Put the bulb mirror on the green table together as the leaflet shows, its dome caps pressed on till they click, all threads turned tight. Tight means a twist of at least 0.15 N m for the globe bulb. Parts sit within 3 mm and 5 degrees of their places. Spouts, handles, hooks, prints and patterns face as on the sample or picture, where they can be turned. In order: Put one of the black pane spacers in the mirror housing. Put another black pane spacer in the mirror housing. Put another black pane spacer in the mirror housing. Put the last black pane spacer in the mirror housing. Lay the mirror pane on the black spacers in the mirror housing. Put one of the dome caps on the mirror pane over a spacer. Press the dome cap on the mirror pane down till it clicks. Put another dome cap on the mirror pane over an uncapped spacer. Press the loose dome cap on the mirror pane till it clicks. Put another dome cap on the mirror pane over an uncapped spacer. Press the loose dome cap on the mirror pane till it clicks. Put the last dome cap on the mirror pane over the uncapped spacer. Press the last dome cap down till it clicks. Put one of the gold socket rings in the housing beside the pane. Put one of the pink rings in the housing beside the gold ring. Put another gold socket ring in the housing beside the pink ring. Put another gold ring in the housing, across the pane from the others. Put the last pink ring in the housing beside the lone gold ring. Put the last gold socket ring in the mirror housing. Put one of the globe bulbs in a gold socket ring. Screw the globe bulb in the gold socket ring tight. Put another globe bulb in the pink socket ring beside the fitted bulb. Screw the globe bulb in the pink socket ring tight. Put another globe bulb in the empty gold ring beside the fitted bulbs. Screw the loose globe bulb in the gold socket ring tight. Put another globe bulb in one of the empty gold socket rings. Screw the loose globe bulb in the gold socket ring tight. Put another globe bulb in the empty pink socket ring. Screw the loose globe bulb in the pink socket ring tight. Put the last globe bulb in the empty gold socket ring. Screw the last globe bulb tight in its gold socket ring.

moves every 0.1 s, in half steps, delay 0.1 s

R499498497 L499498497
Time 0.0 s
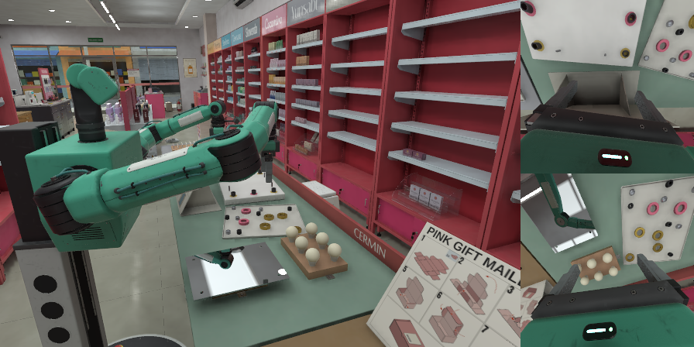C518 R502590508500600500488500599110e482547417 L449599630499600499512500401110e362575641

R497494497 L499494497
R497486497e500488504 L497484497e502484501
R497472497e500474504 L497470497e502470501
R497460497e500464504 L497460497e502460501
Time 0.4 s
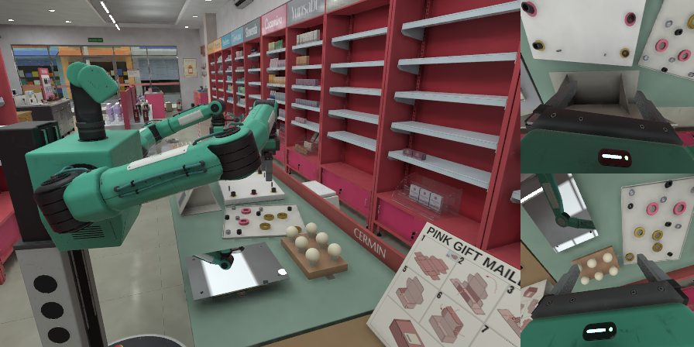C518 R503587508500600500488500599110e482544417 L449596630499600499512499401110e362572641

R496450498e500460506 L497450497e506456500
R498450499e500460506 L499450497e506456500
R499458497e500462504 L498456499e504458500
R499460497e500462504 L498458499e502458501
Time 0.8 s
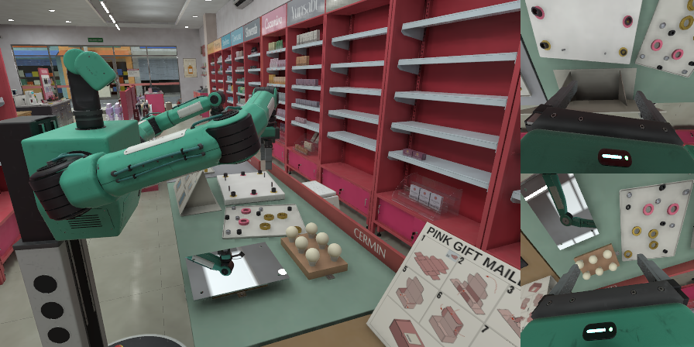C518 R502577508500600500488500599110e482535417 L449586630499600499512499401110e362563641

R499458497e500462504 L497458497e502458501
R497458497e500462504 L497456497e504458502
R497462497e500464504 L497460497e502460501
R497460497e500464504 L499460497e504460502
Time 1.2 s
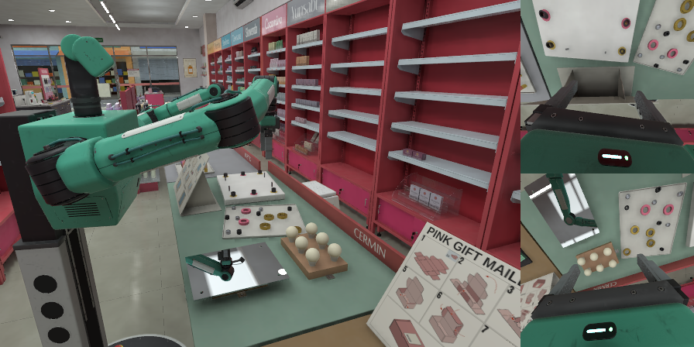C518 R502569508500600500488500599110e482526417 L449577630499600499512499401110e362555641

R498462499e500466504 L499462497e504462502
R498462499e500466504 L499460497e504462502
R497464497e500466504 L496462498e502462501
R497464497e501466503 L496464498e502462501
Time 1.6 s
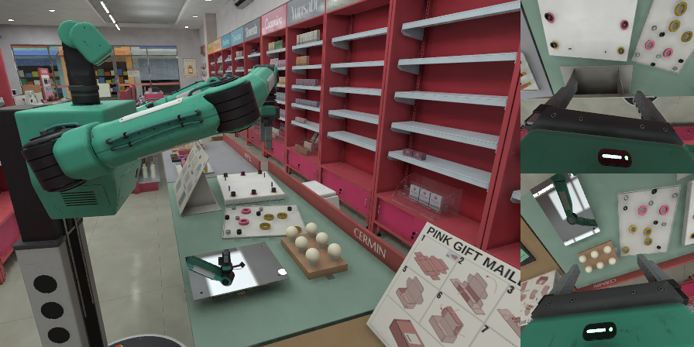C518 R502561508500600500488500599110e482518417 L449569631499600499512499401110e362547641

R497462497e500466504 L497462497e502460501
R499462497e500466504 L499460497e504460502
R499466497e500468504 L499466497e502462501
R497474497e503472503 L499474497e500466500
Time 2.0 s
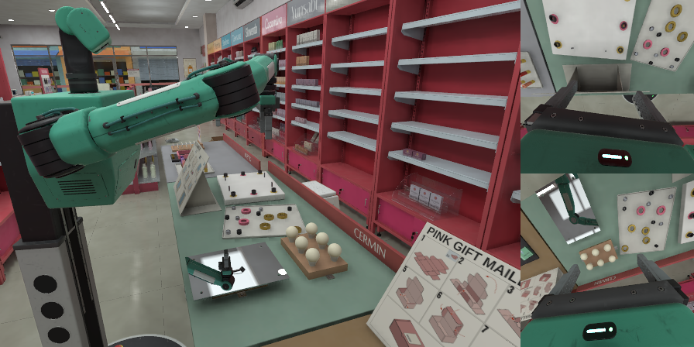C518 R503553508500600500488500599110e482510417 L449561631499600499512499401110e362539641

R497488497 L497488497e500480500
hold
hold
hold
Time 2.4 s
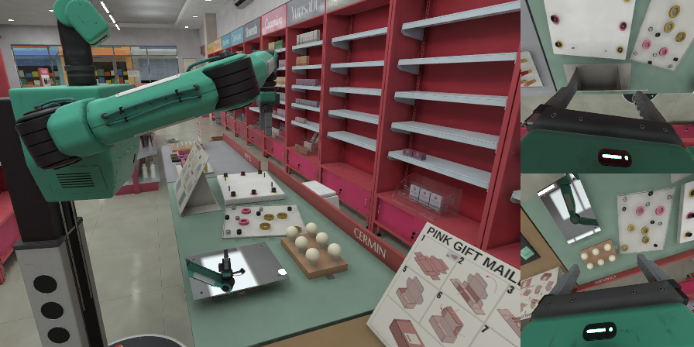C518 R503552508500600500488500599110e482509417 L449560631499600499512499401110e361537641

hold
hold
B500506501
B500517503
B500530505
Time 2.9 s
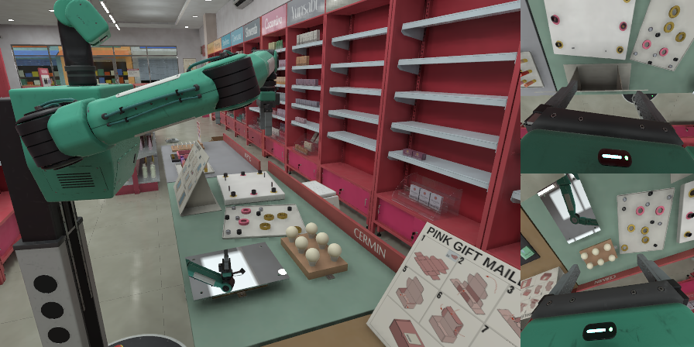C518 R502552509500600500488499599110e482508421 L448560631499600500512500401110e360537644

B501541506
B501549508
B501554509
B500555509
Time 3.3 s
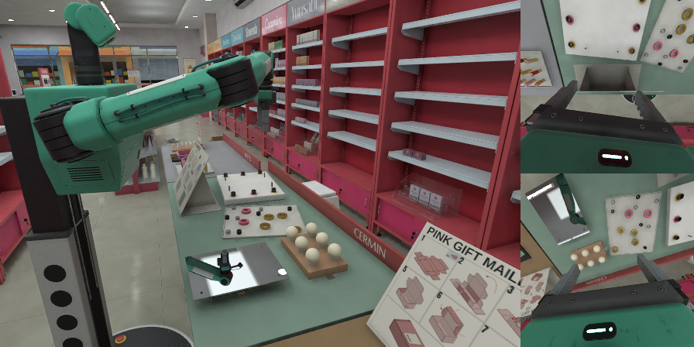C518 R499552536500600500485500599110e481509444 L442561657499600499514499401110e354537664

B500553508
B500547507
B501538506
B501527505
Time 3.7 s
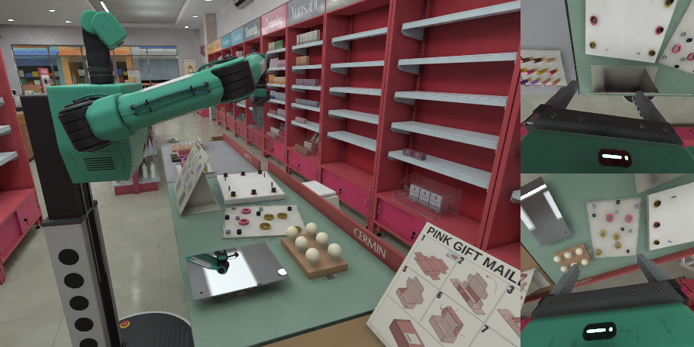C518 R495552557500600500483500599110e480508466 L436561677499600499516499401110e348537684

B500515503
hold
hold
hold
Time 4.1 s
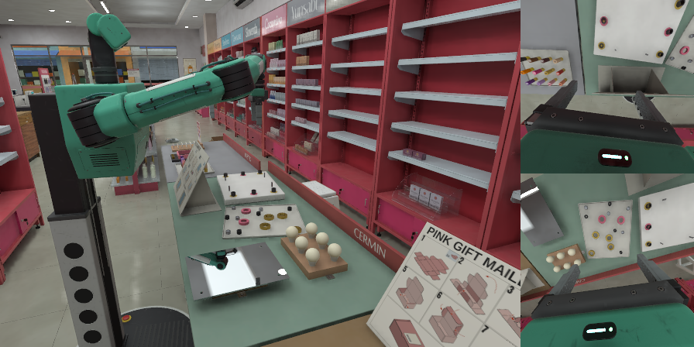C518 R495552563500600500483500598110e479509470 L434560682499600499517499401110e347537688

hold
hold
hold
hold
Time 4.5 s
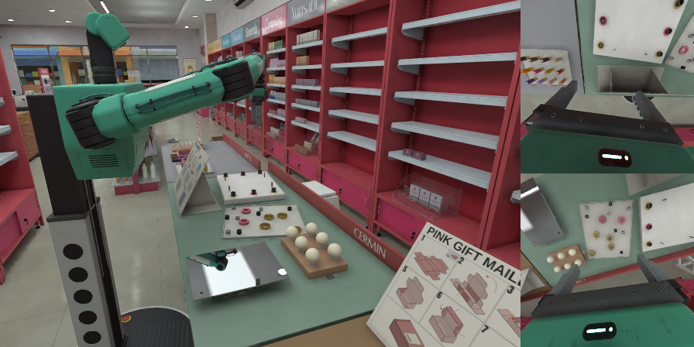C518 R495552563500600500483500598110e479508471 L434560683499600499517499401110e347537688

hold
L499494493
hold
R497502492499502502500 L498500499
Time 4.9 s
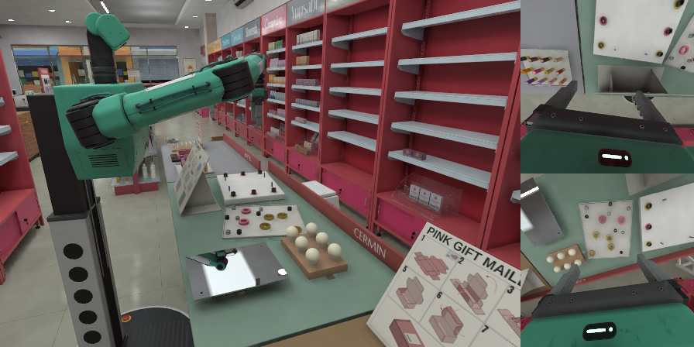C518 R495552563500600500483500599110e479508471 L434560682499600499517500401110e347537688

R494508480499508506500
R489518462500516513496
R488524446500522520500
R486530436498524523497
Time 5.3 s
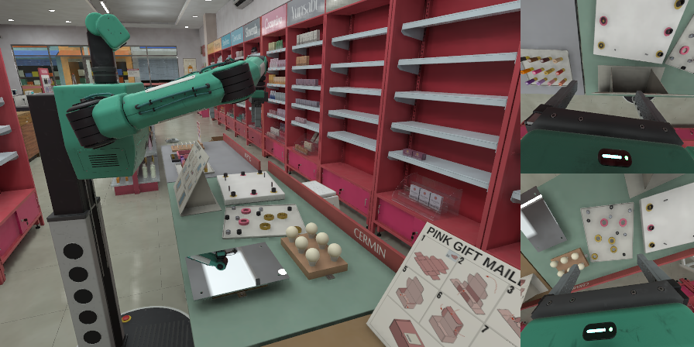C518 R493555558492600500491499600106e480512464 L434561683499600499517499401110e347537688

R485532433497526525500 L497496496
R484532435497528525497
R484532435497528525500
R484532435497528525497
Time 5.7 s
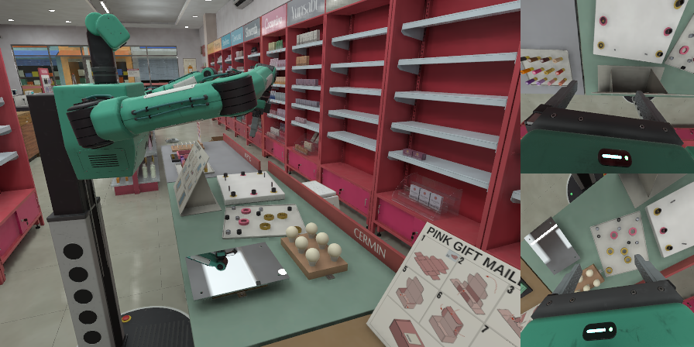C518 R490563542472596502514502599101e481520451 L434560682499600499517499401110e347537688

R485532433497526525500e492532437
R485530433497526525500e489532438
R485530433497528525500e486532436
R486530436498528523495
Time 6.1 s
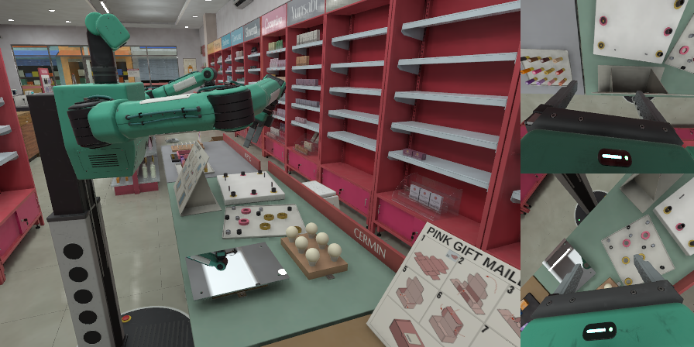C518 R487570528455589508533509594098e478527436 L434560682499600499517499401110e347537688

R486530436497528525500
R486530436499528526497
R486532436499526526500
R486530436497526525497
